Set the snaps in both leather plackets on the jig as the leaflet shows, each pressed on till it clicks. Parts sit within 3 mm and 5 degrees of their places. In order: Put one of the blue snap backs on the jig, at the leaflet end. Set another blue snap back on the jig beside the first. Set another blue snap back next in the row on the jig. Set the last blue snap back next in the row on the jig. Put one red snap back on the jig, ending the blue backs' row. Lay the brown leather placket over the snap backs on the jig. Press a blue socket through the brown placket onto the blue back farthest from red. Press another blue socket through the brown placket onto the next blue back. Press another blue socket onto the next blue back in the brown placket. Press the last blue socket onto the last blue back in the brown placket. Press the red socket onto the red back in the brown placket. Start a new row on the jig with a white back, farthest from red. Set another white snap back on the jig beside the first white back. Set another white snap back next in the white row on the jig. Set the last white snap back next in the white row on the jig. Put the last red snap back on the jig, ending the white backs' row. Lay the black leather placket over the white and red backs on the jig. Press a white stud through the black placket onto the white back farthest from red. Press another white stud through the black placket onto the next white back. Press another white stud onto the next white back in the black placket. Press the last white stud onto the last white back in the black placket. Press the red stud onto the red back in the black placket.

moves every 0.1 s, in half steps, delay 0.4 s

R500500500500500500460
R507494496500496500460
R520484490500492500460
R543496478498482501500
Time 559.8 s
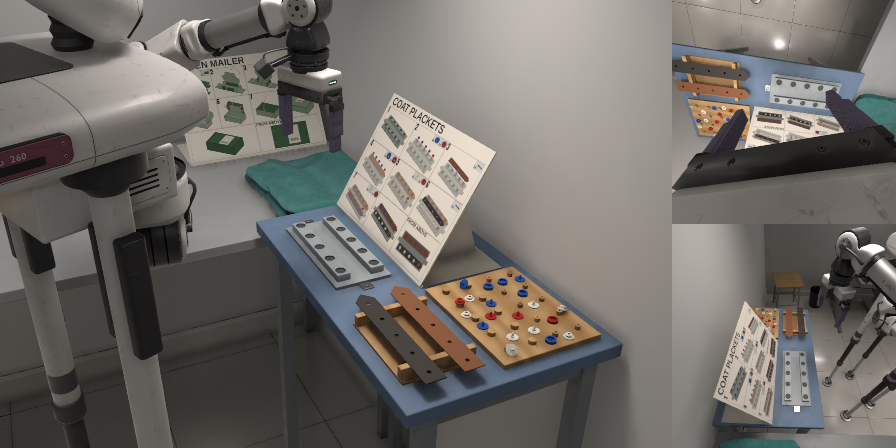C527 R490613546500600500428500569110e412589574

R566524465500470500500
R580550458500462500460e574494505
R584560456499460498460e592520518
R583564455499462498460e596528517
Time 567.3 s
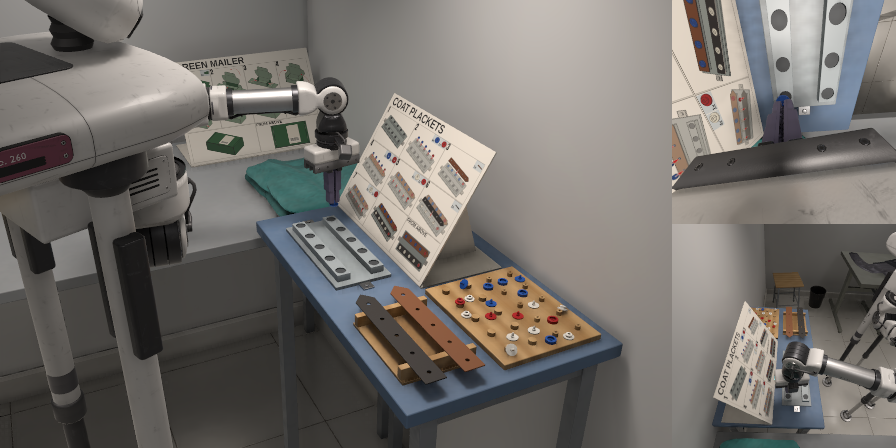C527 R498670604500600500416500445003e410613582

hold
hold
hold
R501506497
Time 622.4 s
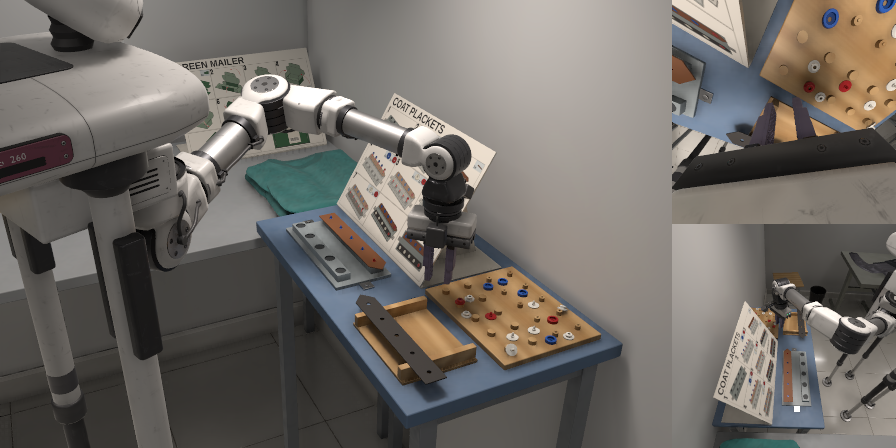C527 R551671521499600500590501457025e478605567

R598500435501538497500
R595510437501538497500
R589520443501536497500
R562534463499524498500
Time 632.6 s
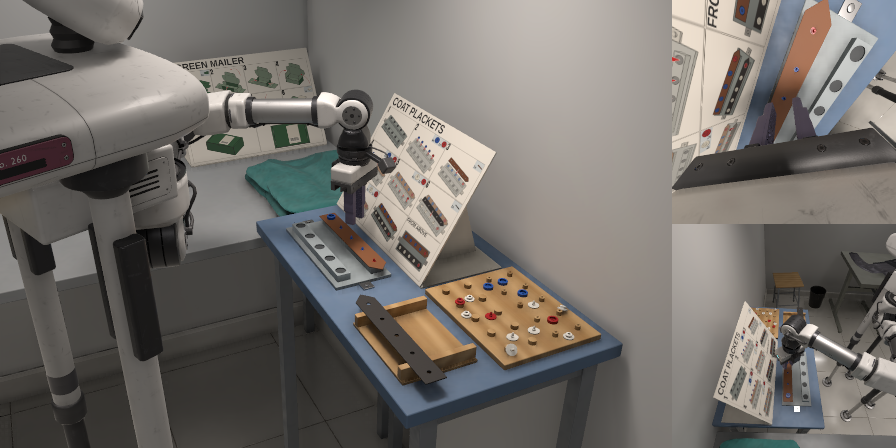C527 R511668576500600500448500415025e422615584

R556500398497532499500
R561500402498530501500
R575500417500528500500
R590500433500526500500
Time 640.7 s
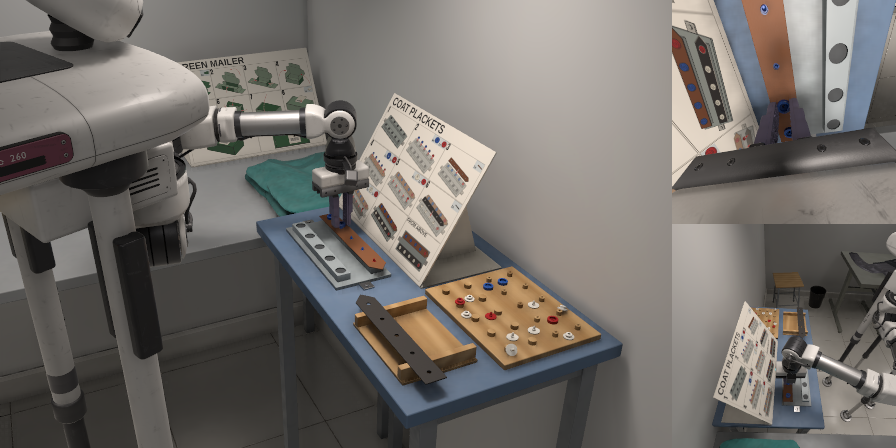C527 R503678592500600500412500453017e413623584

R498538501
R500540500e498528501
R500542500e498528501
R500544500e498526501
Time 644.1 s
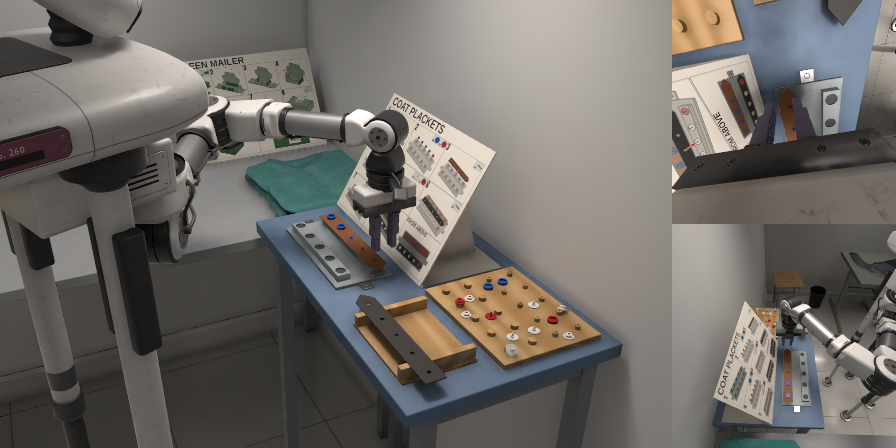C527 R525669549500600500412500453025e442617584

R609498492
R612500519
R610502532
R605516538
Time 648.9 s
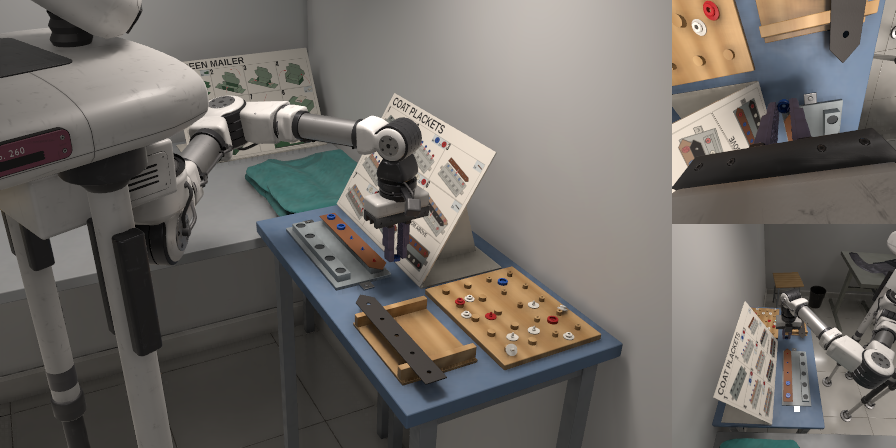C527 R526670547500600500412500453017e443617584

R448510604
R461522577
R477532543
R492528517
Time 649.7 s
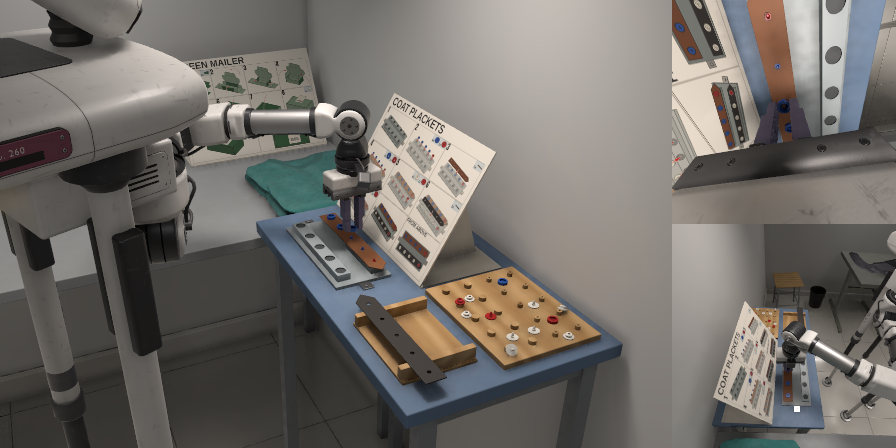C527 R509675580500600500412500453017e419622585

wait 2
R500506500
R500512500
R500512500
R500510500
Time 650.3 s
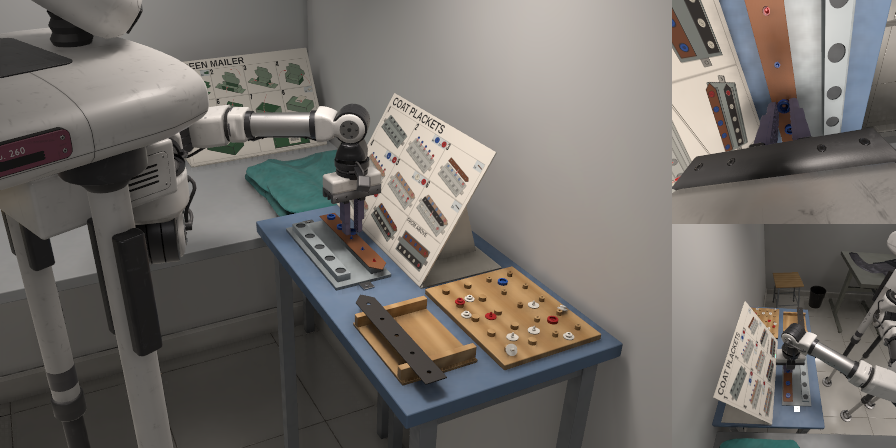C527 R509676580500600500412500453017e419622585

R500508500
R500510500
R500516500
R499522498
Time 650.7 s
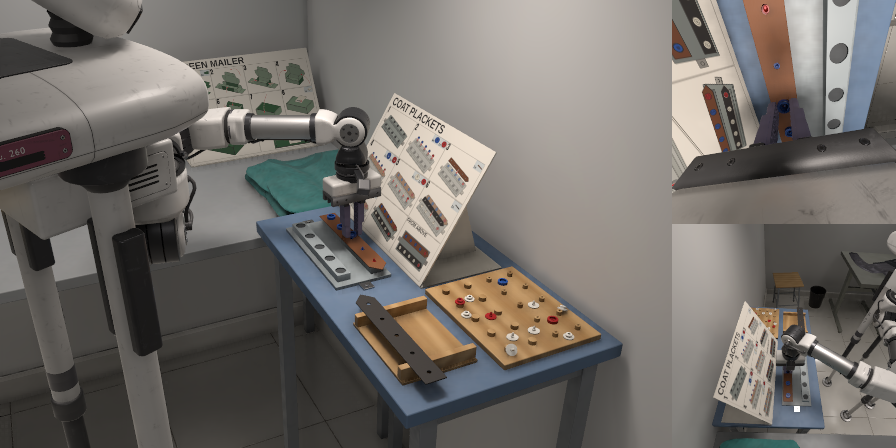C527 R509678580500600500412500453017e419623585

R499528498
R497536499
R497540499
R497542499
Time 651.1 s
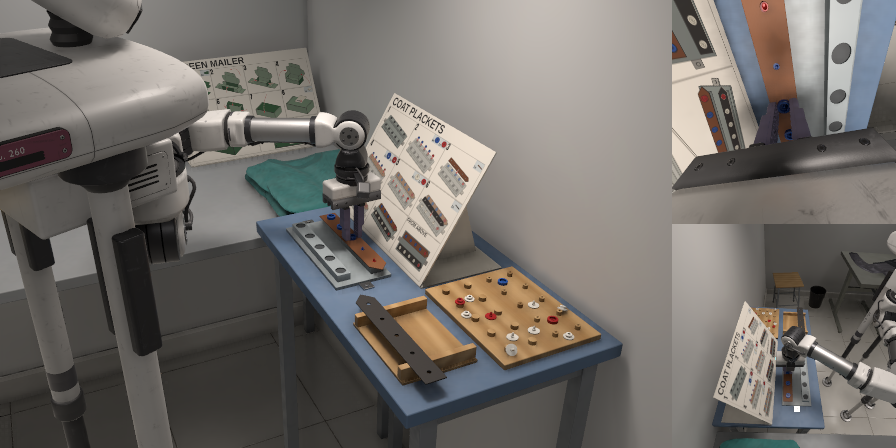C527 R509679580500600500412500453017e418624585

hold
hold
R500522500
R500504500498502501510
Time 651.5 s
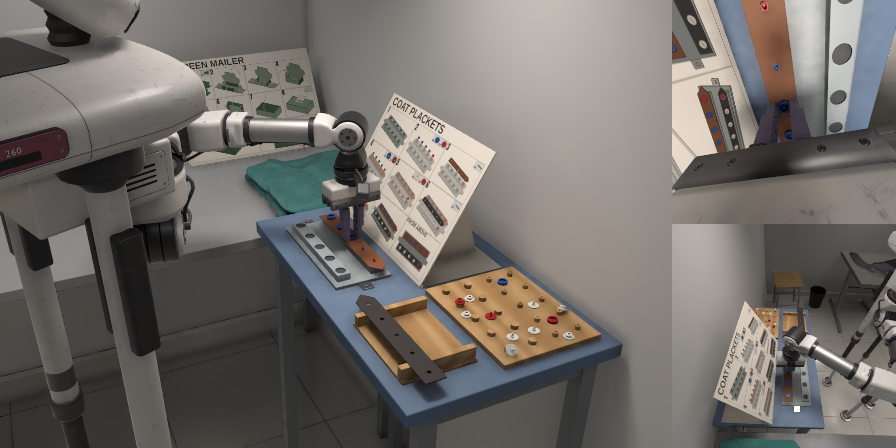C527 R509679580501600501412501453017e418624585

R500498500498502501508
hold
hold
hold
hold
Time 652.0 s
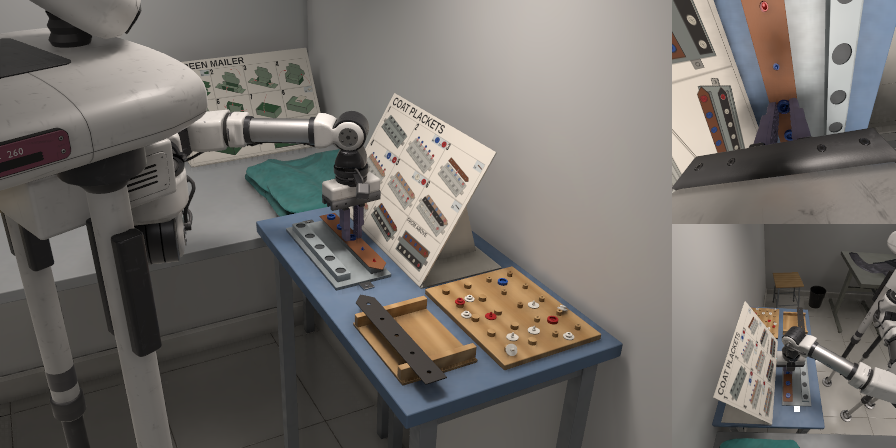C527 R509679580501600500412500453017e418624585

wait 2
R500488500
R502474496e507494500
R515456479501500502500
R530452455
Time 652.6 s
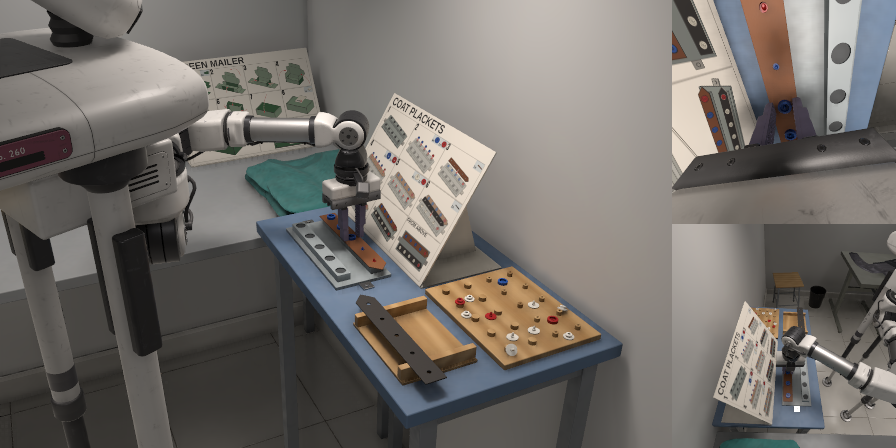C527 R509679580500600500411500454025e418623585

R548464429504500502500
R557482411504500502500
R565496402504500502500
R564500400504500502500
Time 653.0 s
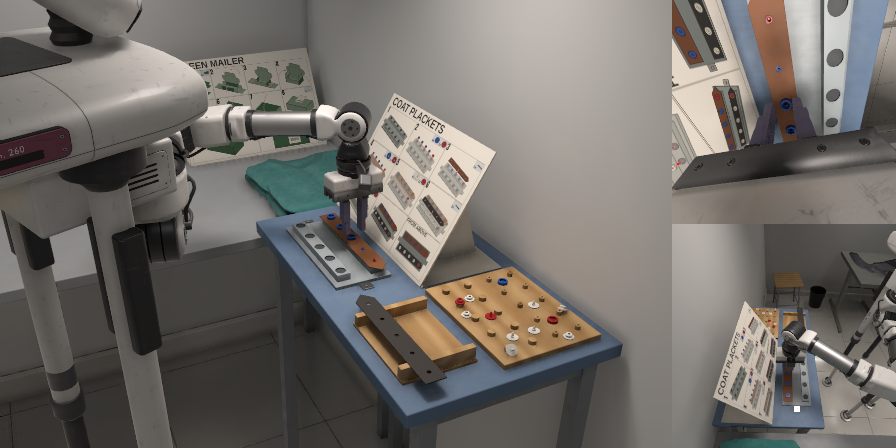C527 R510673577500600500411500454025e420622585

R564500400
R565500402503500501500
R568500402504500502500
R568500402504500502500
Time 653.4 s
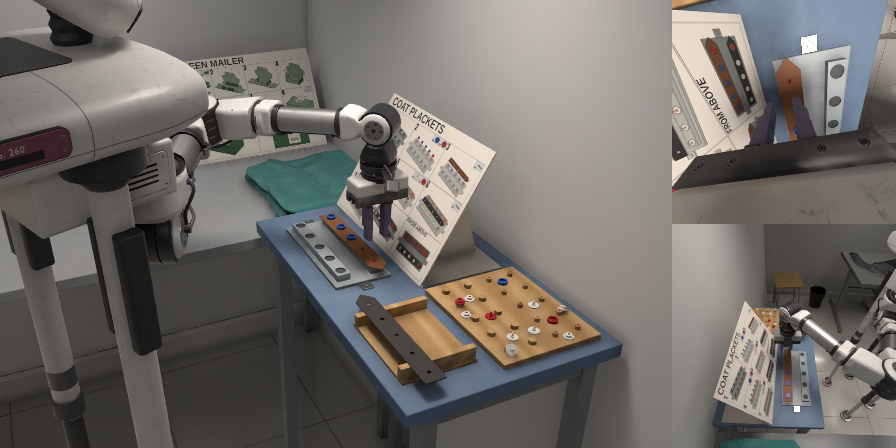C527 R524669557498600503411500454025e439616584

R576500411504500502500
R587498428504500500500e605498450
R601498464506500501500e599504447
R610500501
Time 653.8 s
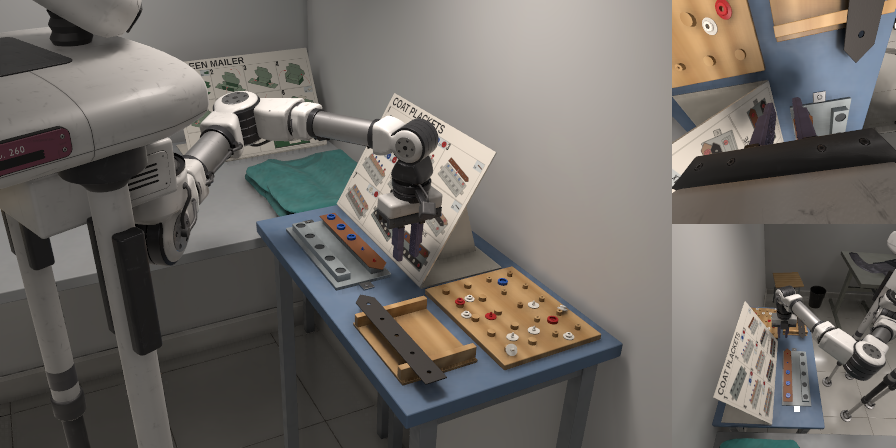C527 R537669538496600506411499454025e460613579

R611500533504500502500
R609502549504500500500
R604514555504500500500
R593528552504500500500
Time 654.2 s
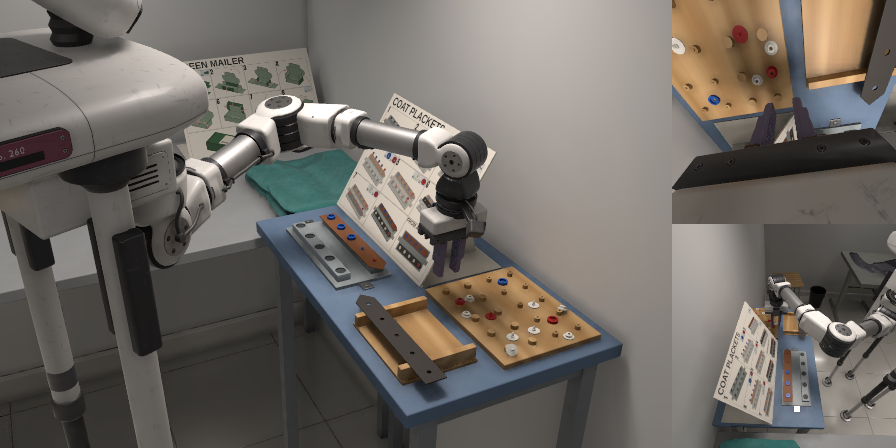C527 R556669529494599509412499453025e480613568

R561544537
R529548519
R507536507
R500518504
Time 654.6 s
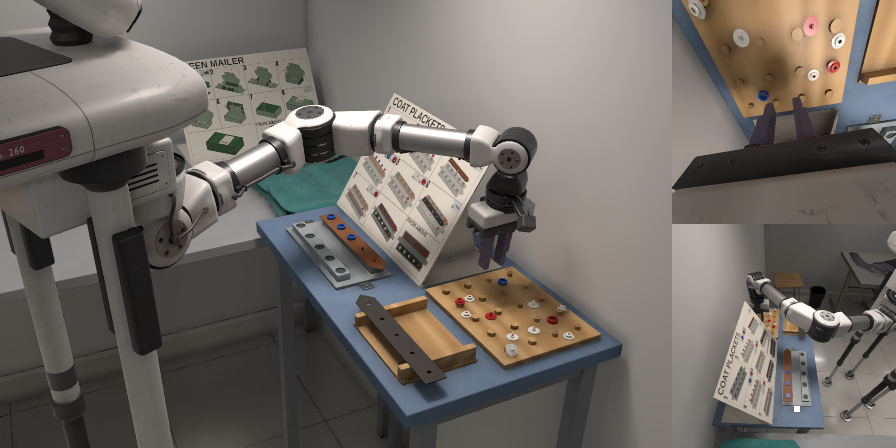C527 R574671537493599511412499453025e491614560

hold
R499504503
hold
hold
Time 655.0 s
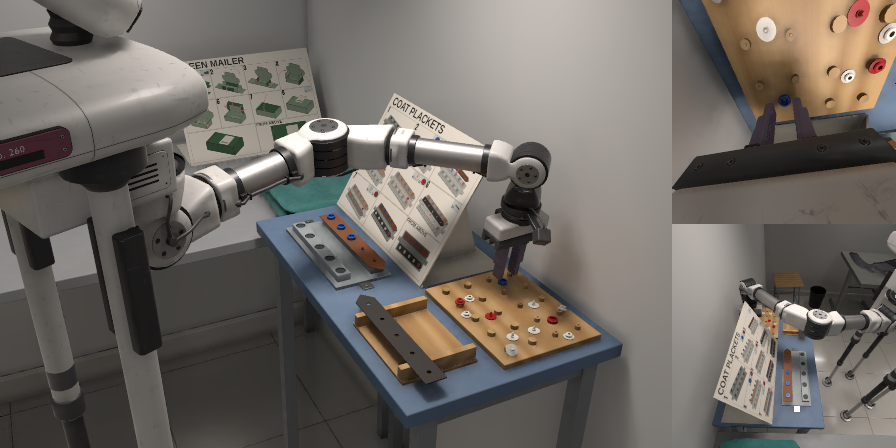C527 R580679540493599512412500453025e496619555

hold
R498508501
R498516501
R498520501
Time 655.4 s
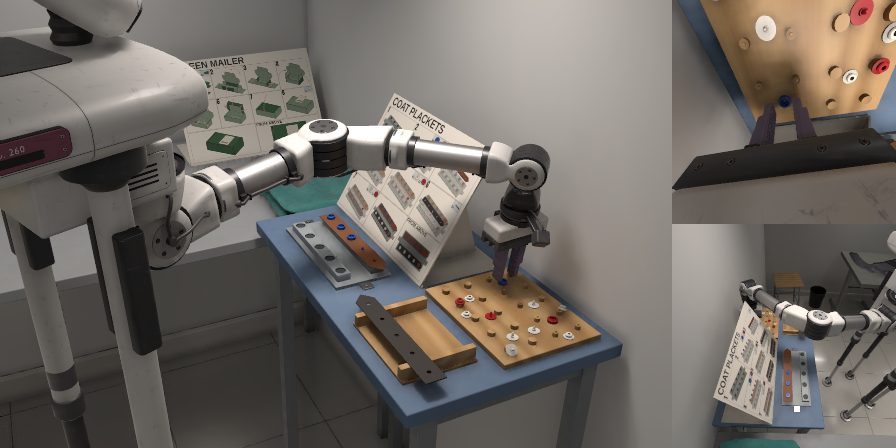C527 R580679541493599512412500453025e496619555

R498514501
R498508501
R500504500
R500502500
R500502500500500500475
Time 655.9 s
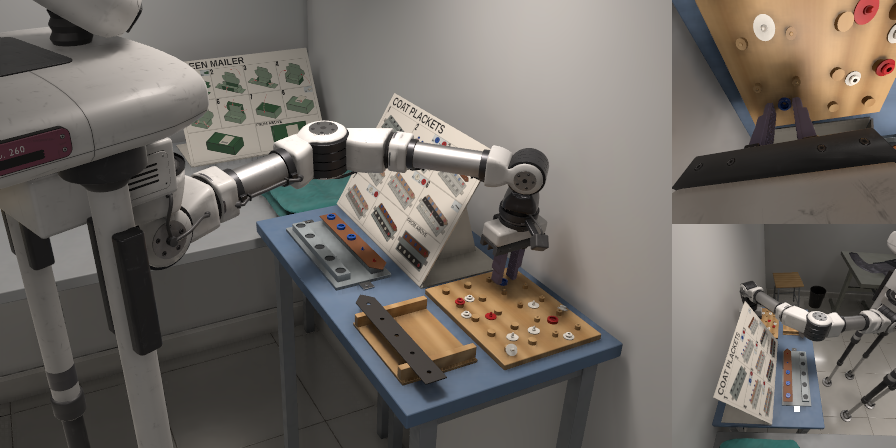C527 R580682541493599512412500453025e496621556

hold
hold
hold
hold
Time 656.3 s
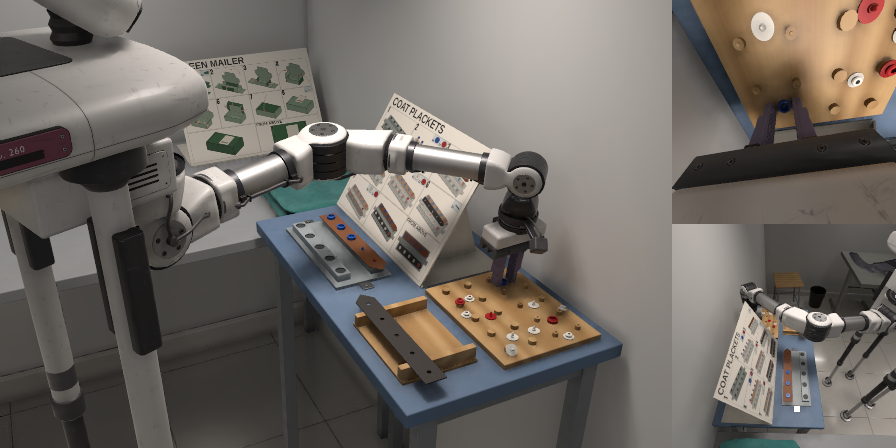C527 R580683541493599512412500453025e496621556

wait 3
R500488500
R499472498
R487448494
R471436488
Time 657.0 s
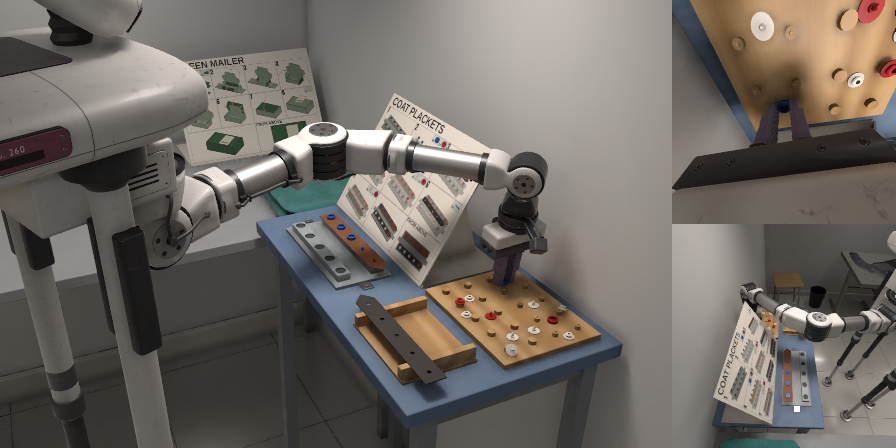C527 R580683541493599512412500453017e496621556

R441446474
R413468460
R396488452498500501500
R393496454
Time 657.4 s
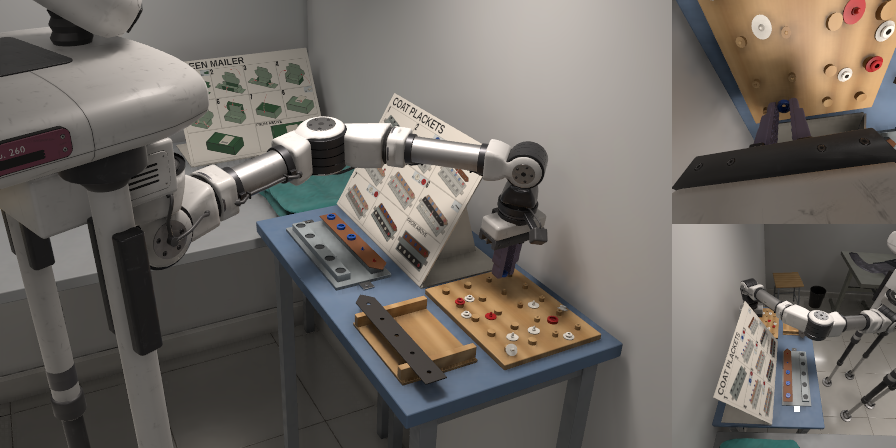C527 R577674540494599512412500453017e494616557

R389502471
R387502494
R394502532e410506552
R407502562e404510550
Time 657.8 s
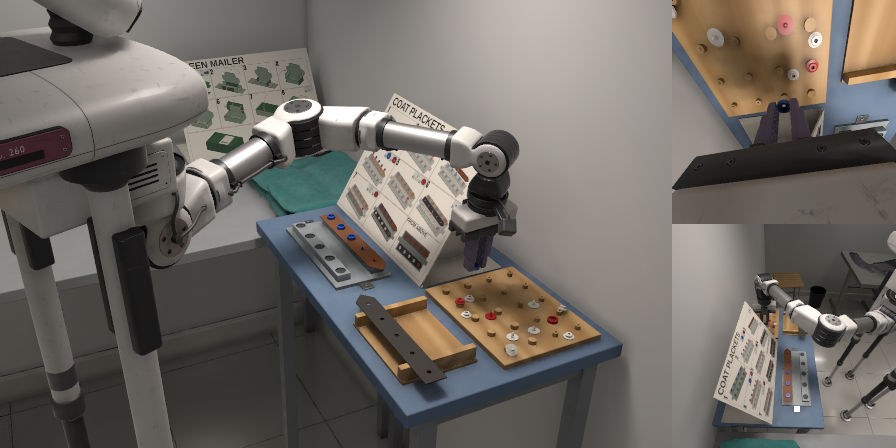C527 R559670532495599512412501453017e482612567

R421502584497500502500e398508544
R428502591
R430500594
R431502593
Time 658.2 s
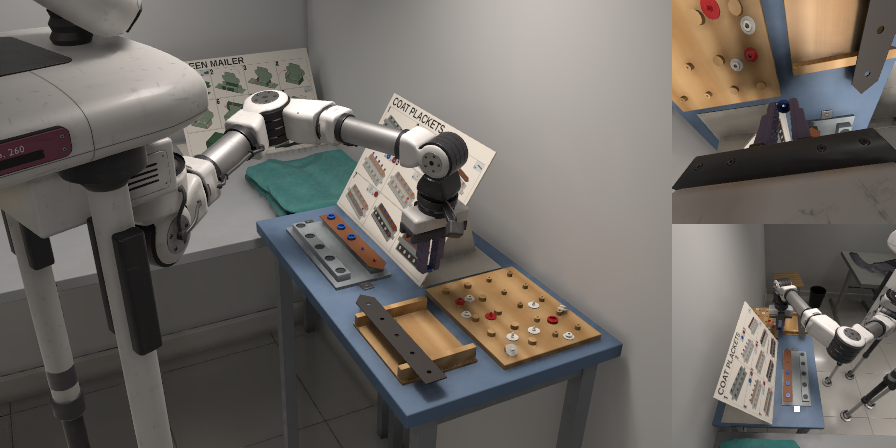C527 R538670536495599512412501453017e465612577

R432504595
R437510587
R453522563
R473530536
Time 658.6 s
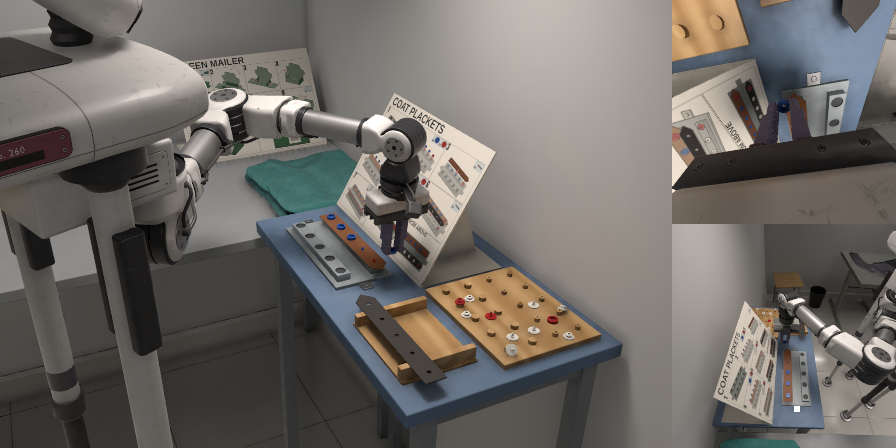C527 R526670552495599510411500454017e449613582

R491526515
R498514504
R500506500
hold
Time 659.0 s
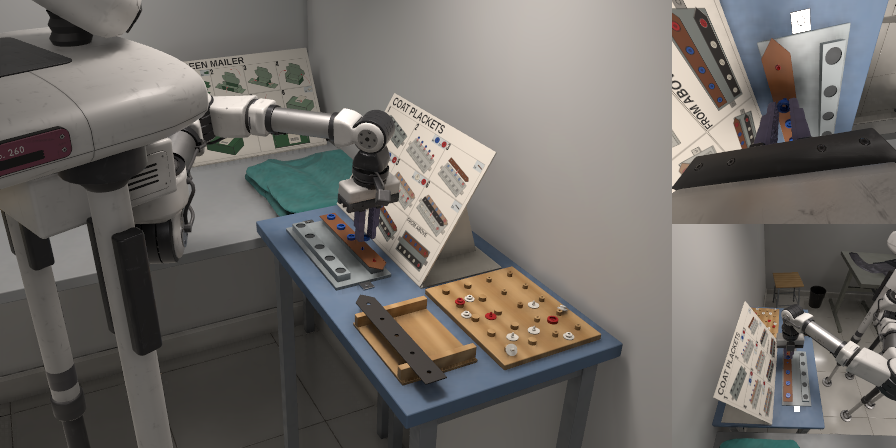C527 R514674568494599510411500453017e430615585

hold
hold
hold
R500506500
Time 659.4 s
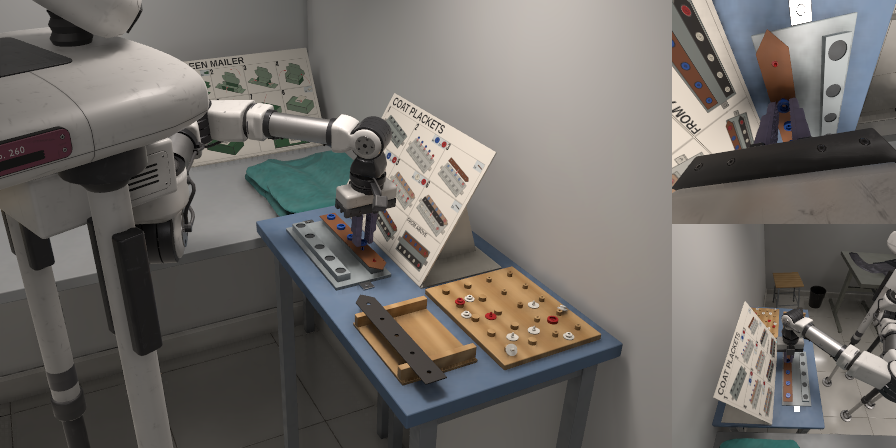C527 R514676568494599511411500453017e430616585

R500512500
R500512500
R502510499
R502510499
R500512500
R500516500
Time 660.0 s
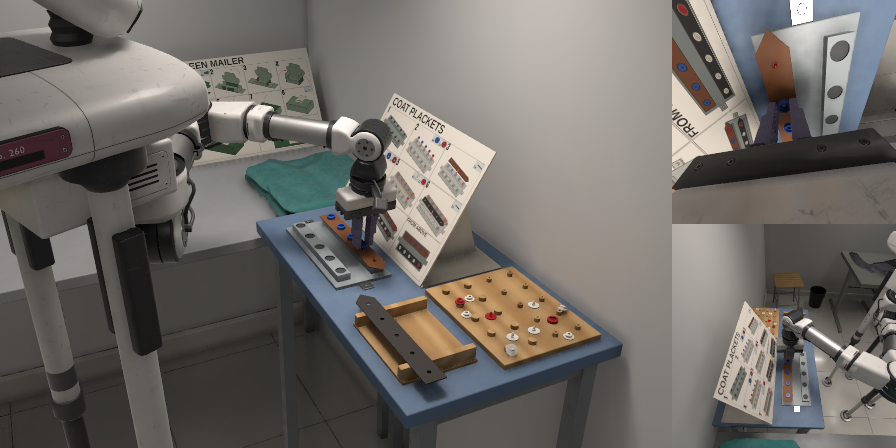C527 R514677568494599511411500453017e430617585

R497520499
R497530499
R497536499
R498540501
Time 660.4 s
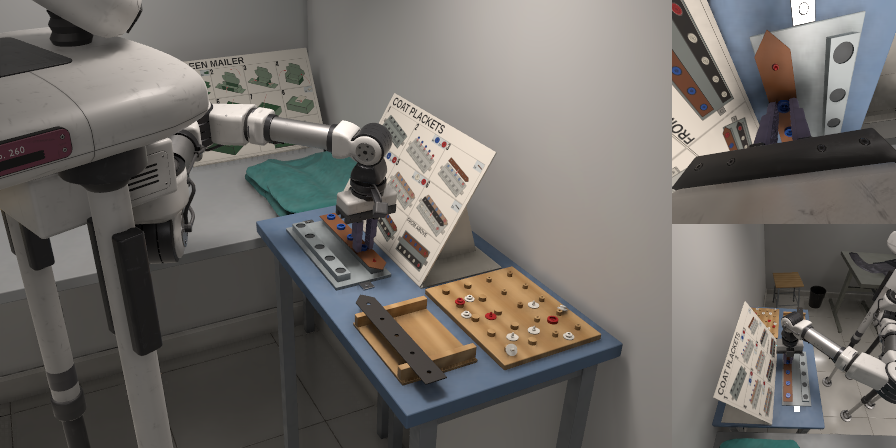C527 R514679568494599511411500453017e430618585

R498542501
R498544501
hold
hold
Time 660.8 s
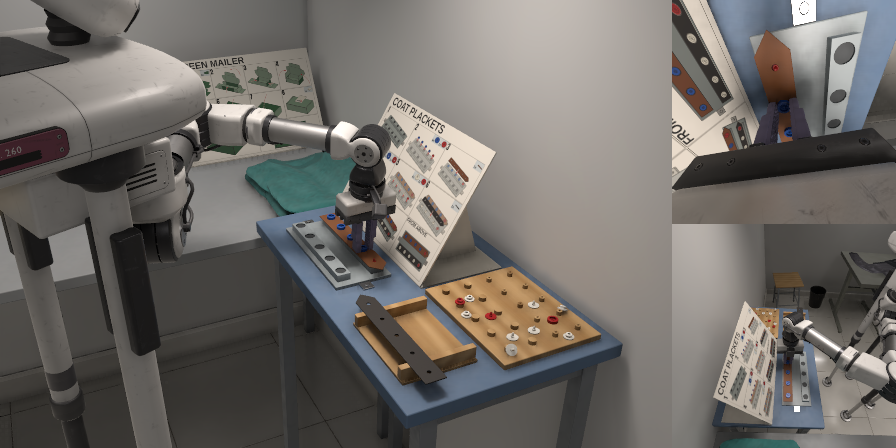C527 R514679568495599512412501453017e430618585

R498522501
R500504500498500501510
R500500500498500501508
R500498500
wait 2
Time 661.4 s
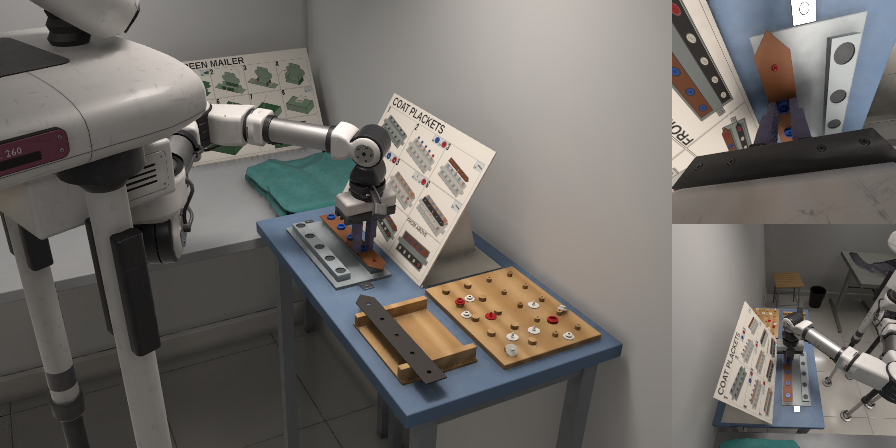C527 R514679568494599511412500453017e430618585

hold
hold
hold
R500490500
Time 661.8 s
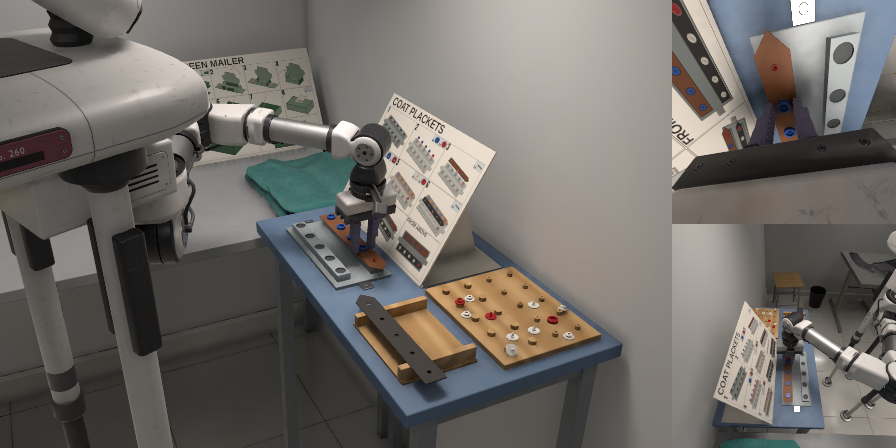C527 R514679568494599511412500453025e430618585

R502476496500502500500
R510456486498506501500e515486498
R523448469498512501500
R544458446497524502500
R559476425496532500500
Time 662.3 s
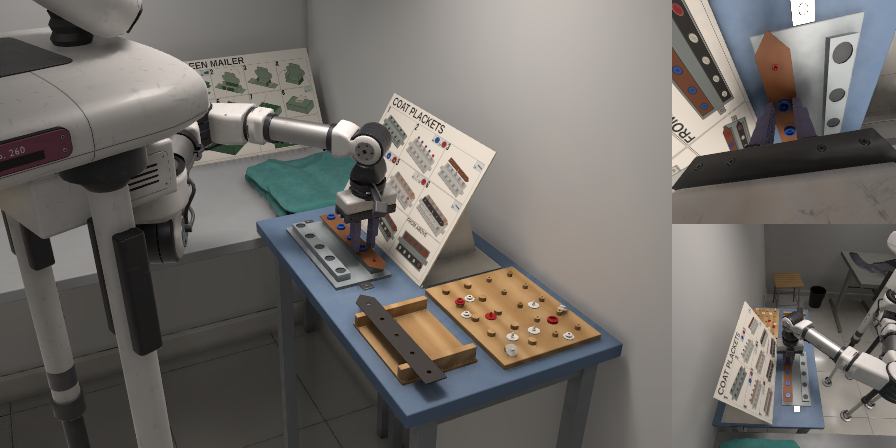C527 R514677568494599511411500454025e430616585

R568492414494536502500
R569498411496538500500
R568500414496538500500
R571500414496538500500
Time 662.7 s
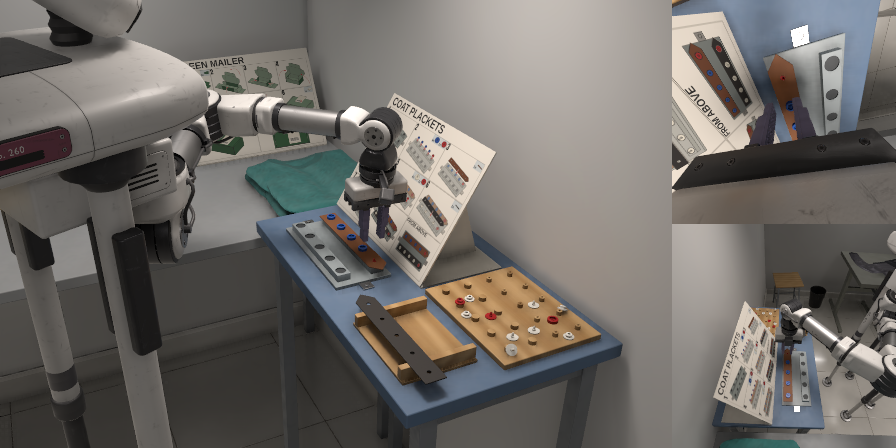C527 R522669558495599509406498467025e440614584

R577500420496538500500
R583500426496540500500
R590500436494540499500
R595500444494538499500
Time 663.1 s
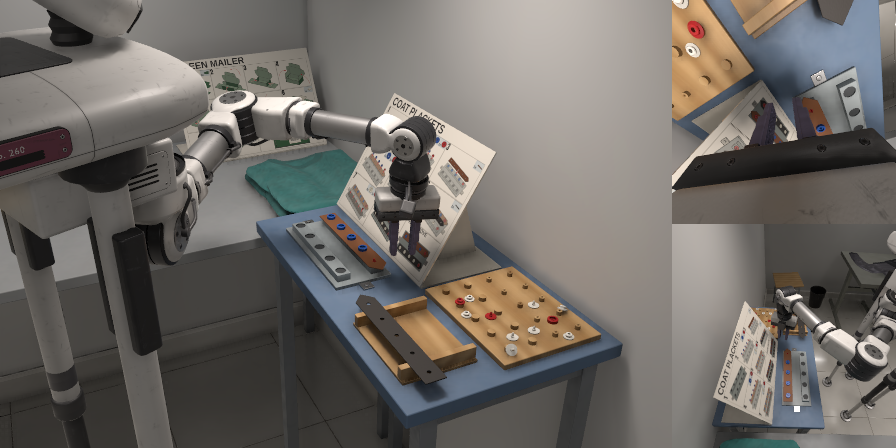C527 R534668543496600508401497489025e454614581

R602500452494538499500
R604500455496538498500
R604498458496538498500
R605498460498538497500
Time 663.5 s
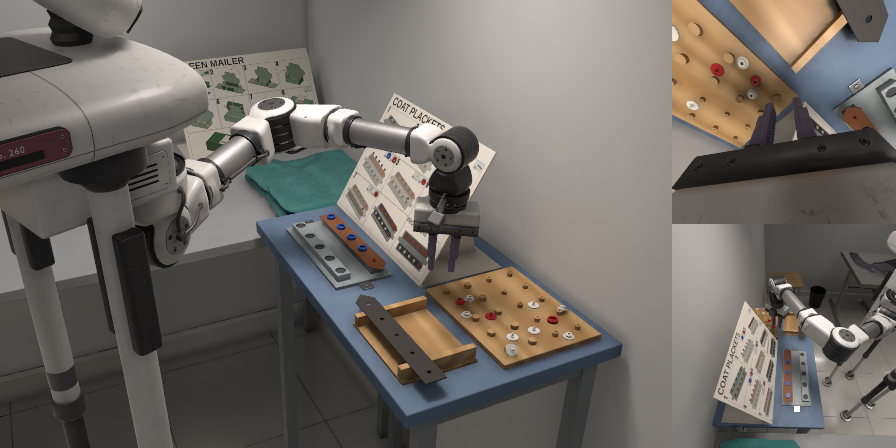C527 R553668528497600505402496520025e477615571

R605500460498538497500
R605504460497538495500
R597520462497534495500
R584538468498530497500
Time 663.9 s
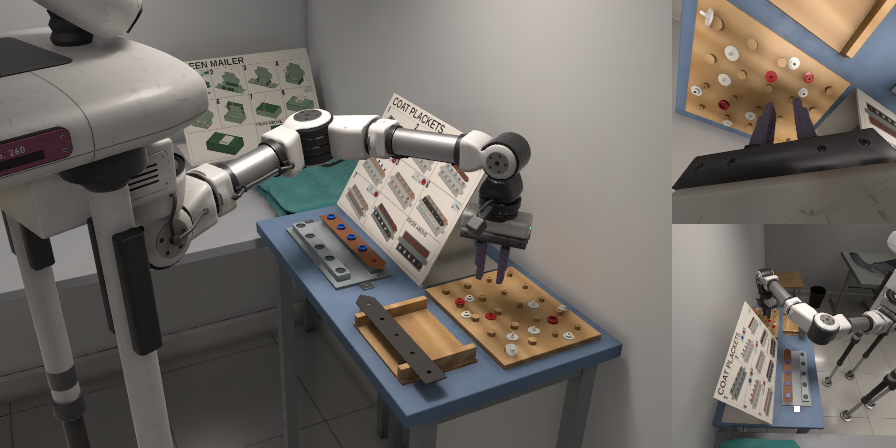C527 R574668519498600502411497545025e494617557

R554550480499518498500
R525548494
R505534504
R500516504
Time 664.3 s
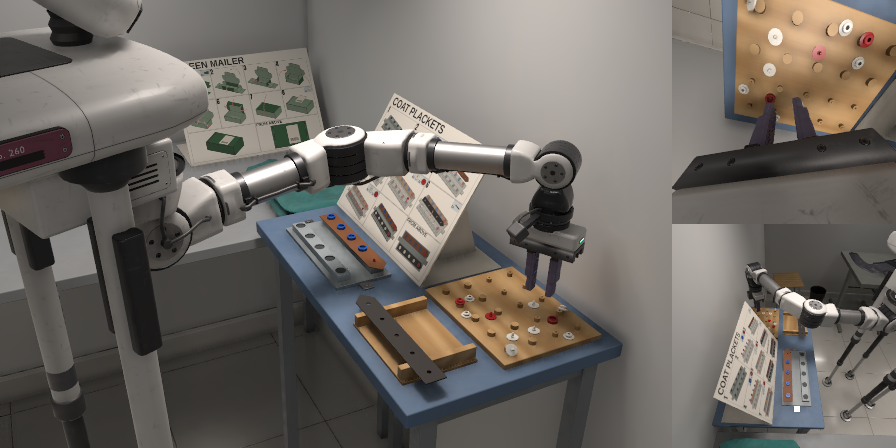C527 R591671512499600500422499563025e504618544

hold
R498502501
R500502500
hold
